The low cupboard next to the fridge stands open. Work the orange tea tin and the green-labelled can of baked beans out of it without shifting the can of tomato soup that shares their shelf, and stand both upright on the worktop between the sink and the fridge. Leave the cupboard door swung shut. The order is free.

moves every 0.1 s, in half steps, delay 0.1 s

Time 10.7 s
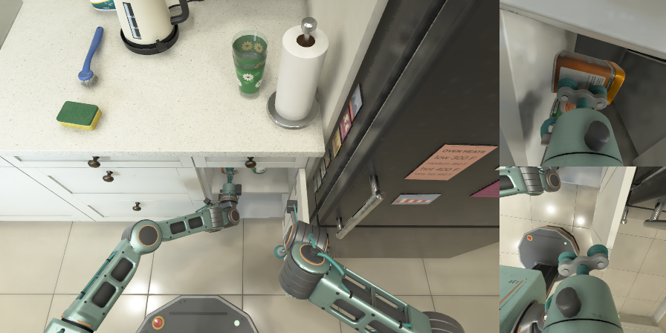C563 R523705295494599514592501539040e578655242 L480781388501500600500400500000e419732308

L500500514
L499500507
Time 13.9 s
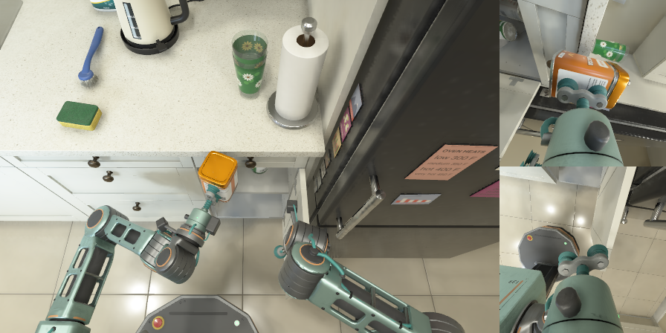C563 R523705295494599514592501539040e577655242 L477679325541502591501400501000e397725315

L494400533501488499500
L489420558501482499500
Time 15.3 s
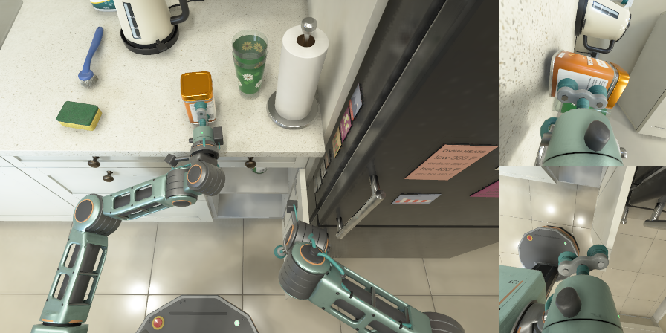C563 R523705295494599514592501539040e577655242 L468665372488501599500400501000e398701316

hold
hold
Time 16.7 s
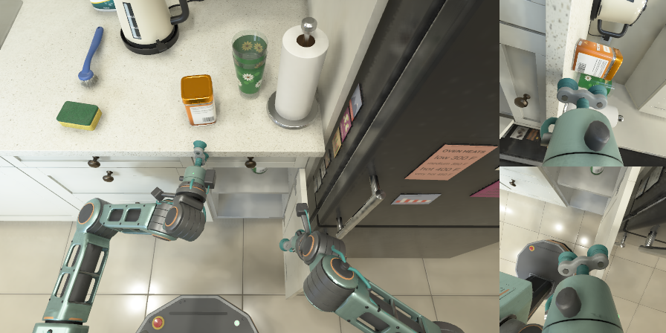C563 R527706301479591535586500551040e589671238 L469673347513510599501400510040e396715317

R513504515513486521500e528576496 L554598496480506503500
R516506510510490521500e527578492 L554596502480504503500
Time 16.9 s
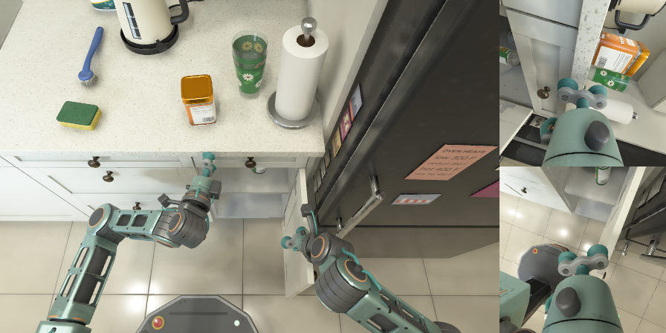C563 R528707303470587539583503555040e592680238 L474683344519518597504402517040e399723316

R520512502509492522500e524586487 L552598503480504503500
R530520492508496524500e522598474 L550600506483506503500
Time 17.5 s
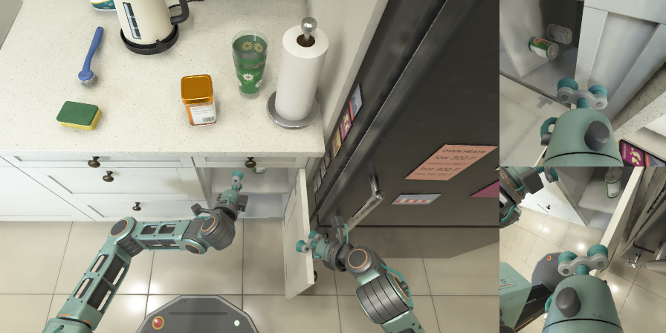C563 R538713300447571546578520559040e599712229 L490716347524535591509406534040e406740310

R554538458502516518500e484576418 L511606527504516498500
R553538456503516517500e477566414 L499604533510518496500
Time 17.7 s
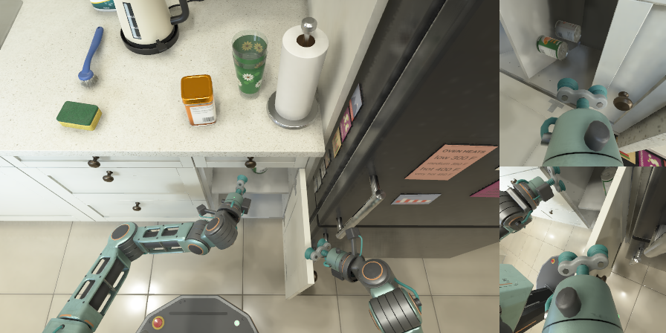C563 R544717296444566550579526555040e598722220 L493728349528535589511406533040e403746308

R551536458502516516500e471554412 L490604537514520494500
R540528466502512513500e473532424 L484600543517522491500
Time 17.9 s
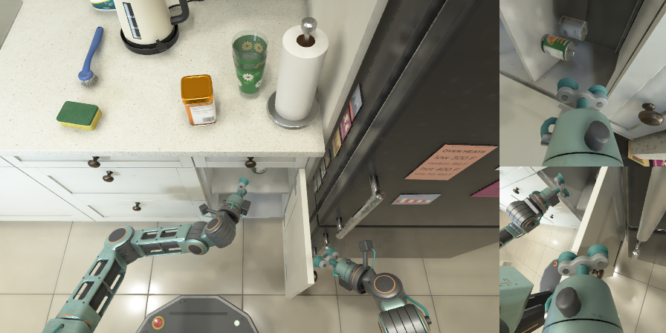C563 R550721291443562554581531550040e595730211 L493739353534532588512405530040e398751307

R528520477502508507500e479512441 L483596547520522488500
R514512488500506503500 L490596554520518488500
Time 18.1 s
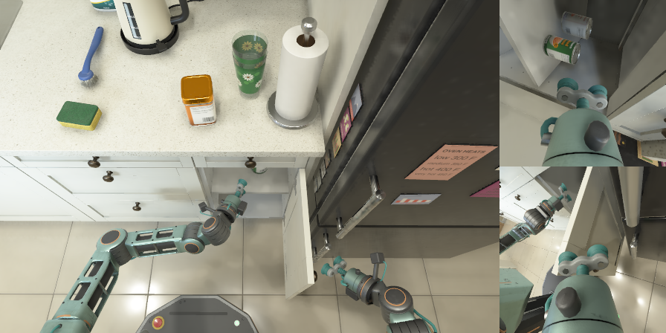C563 R555724287443558557582535546040e592734202 L492750357542525587511403523040e390755306

R504504496 L500592561521514490500
L513584565520510488500e529524484
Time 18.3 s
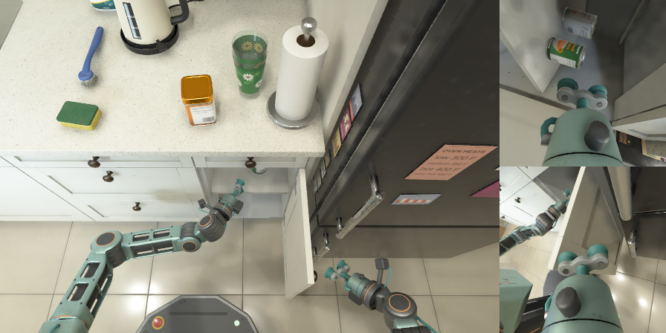C563 R556726285443557559582536544040e591735198 L491761363549517585508401515040e386757305

L521572562518508490500e552526480
L521554548513504493500
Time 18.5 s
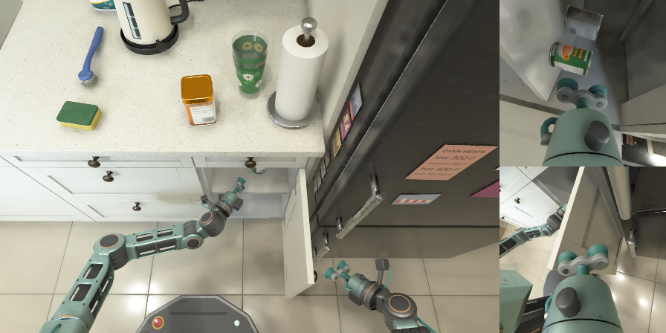C563 R557726285443558559582536544040e591735198 L492771370553509584505400507040e389759303

L516534535508502494500
L510516518
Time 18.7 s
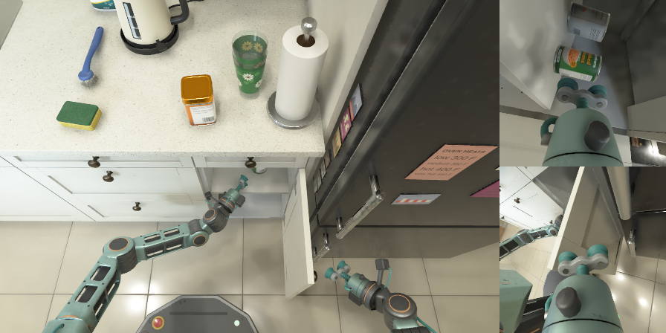C563 R557726285443558559582536544040e591735198 L494777376555503584502400502040e395762301

hold
hold
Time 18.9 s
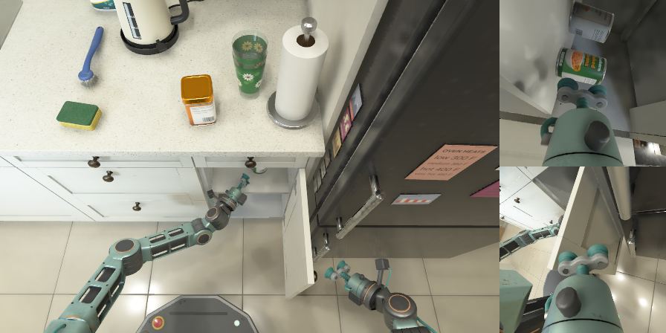C563 R557726285443558559582536544040e591735198 L496779378555500583500400500040e399762300

hold
hold
hold
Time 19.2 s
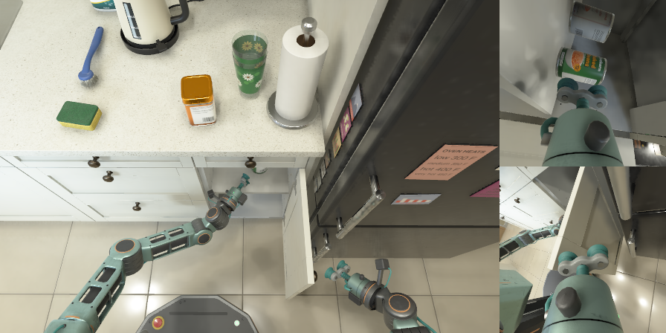C563 R557726285443558559582536544040e591735198 L496779378555500583500400500040e399762300

Le502494504
Le502480513
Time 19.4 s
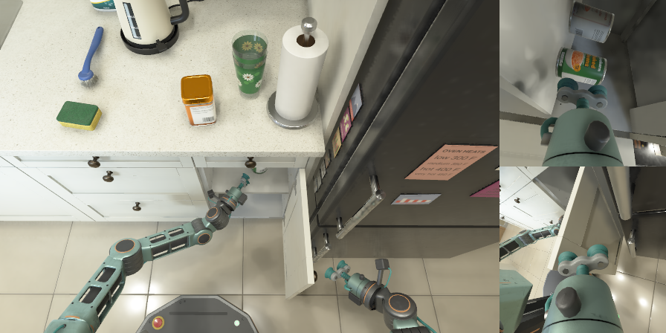C563 R557726285443558559582536544040e591735198 L496779378555500583500400500040e399762301

Le502468521
Le503466523
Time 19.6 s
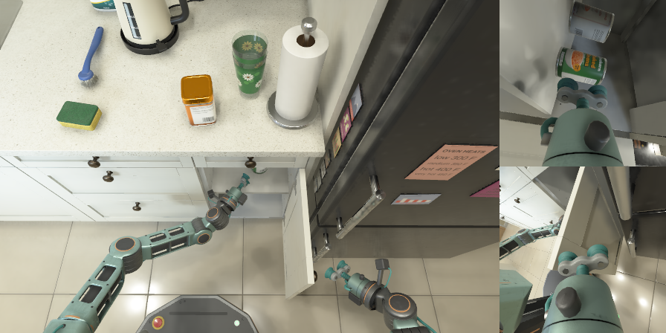C563 R557726285443558559582536544040e591735198 L496779378555500583500400500040e399760302

L504502507500500500460e512468517
L513502524e531476508
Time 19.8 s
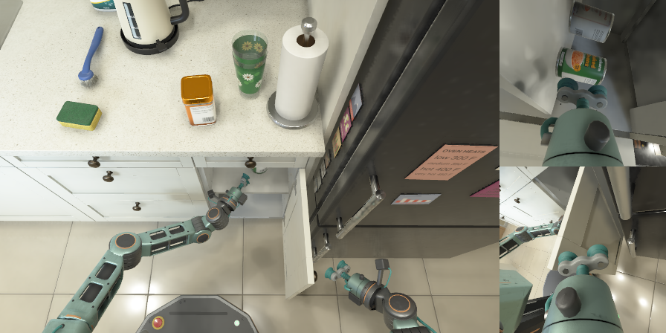C563 R557726285443558559582536544040e591735198 L496779378555500583500400500040e399756304

L522504540
L528506549
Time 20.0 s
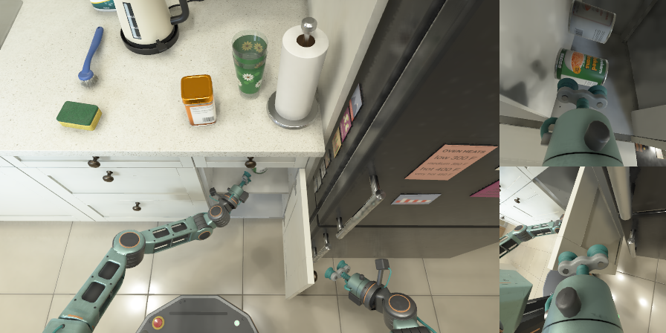C563 R557726285443558559582536544040e591735198 L498780382555500583500400500000e402754305

L527508547500500500500
L521504536
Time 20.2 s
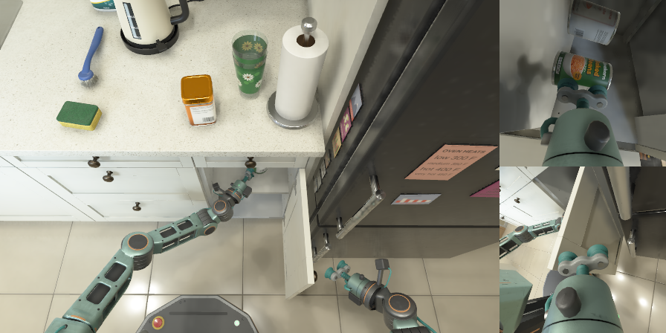C563 R557726285443558559582536544040e591735198 L501780387555500583500400500000e409753303

L515502522
L510502515
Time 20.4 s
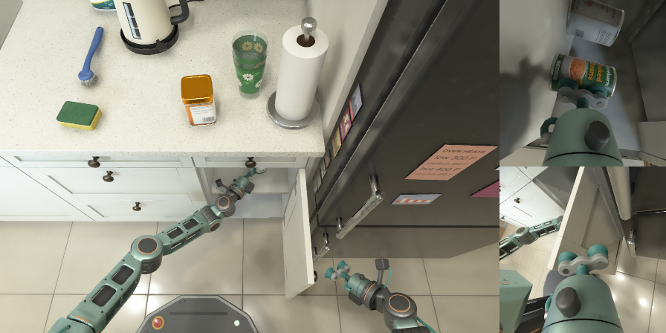C563 R557726285443558559582536544040e591735198 L503781391555500583500400500000e417753301

L507500513
hold
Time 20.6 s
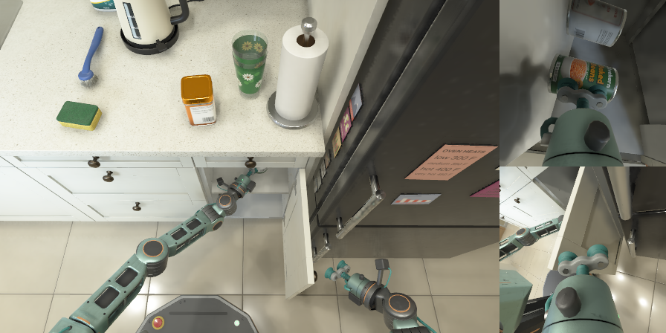C563 R557726285443558559582536544040e591735198 L504781392555500583500400500000e422753298

L503500500
hold
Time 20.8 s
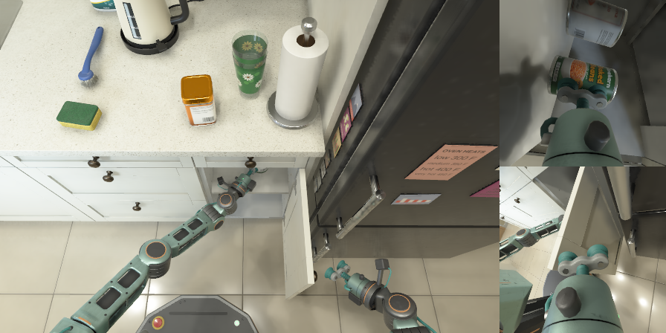C563 R557726285443558559582536544040e591735198 L504781393555500584500400500000e424753297

hold
L497484483
L491470463
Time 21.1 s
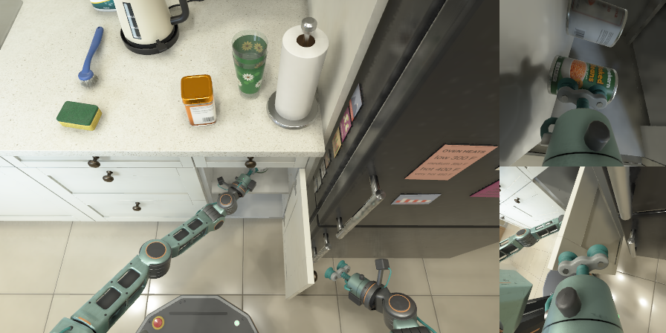C563 R557726285443558559582536544040e591735198 L504781392555500584500400500000e424753297

L481468435
L478474410501502499500
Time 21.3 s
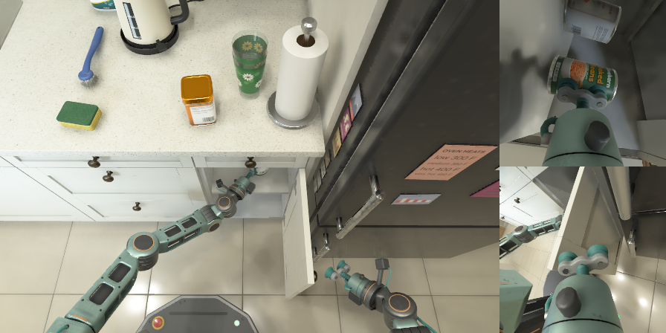C563 R557726286443558559582536544040e591735198 L503777387555501584500400501000e414751303

L473474397501504499500e413498522
L472468399501506499500e425496515
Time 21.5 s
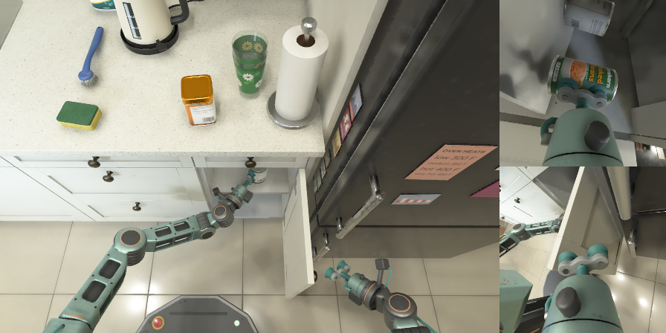C563 R557726286443558559582536544040e591735198 L500775376556501583501400501000e404751306

L472456404501508499500
L474444412501508499500
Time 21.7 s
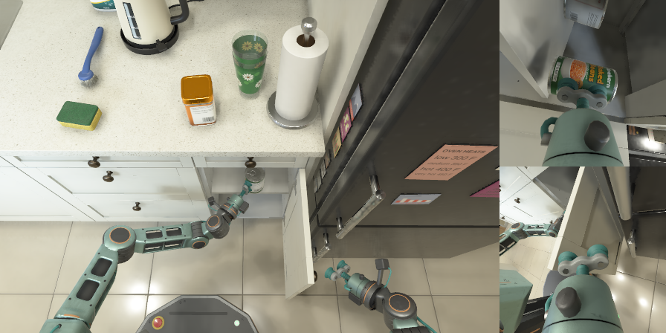C563 R557726286443558559582536544040e591735198 L497772365558501582501400501000e395750308

L472434416501508499500
L474428420501510499500
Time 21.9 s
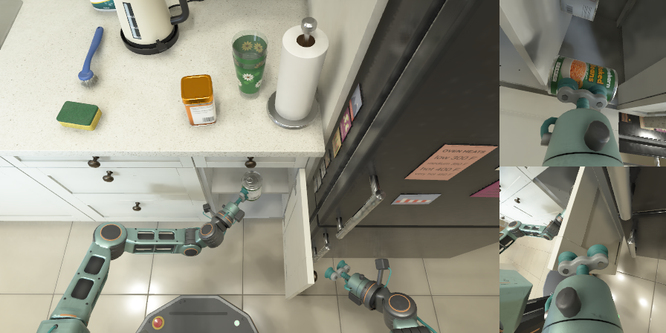C563 R557726286443558559582536544040e591735198 L494766355560501580501400501000e389747310

L471420426503512497500e454466511
L469416431503512497500e452464510
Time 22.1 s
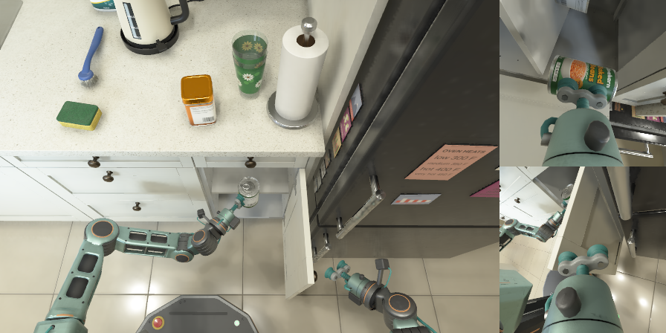C563 R557726286443558559582536544040e591735198 L491758347563501577501400501000e384743311

L465412441501510499500e452456510
L459408450501510499500
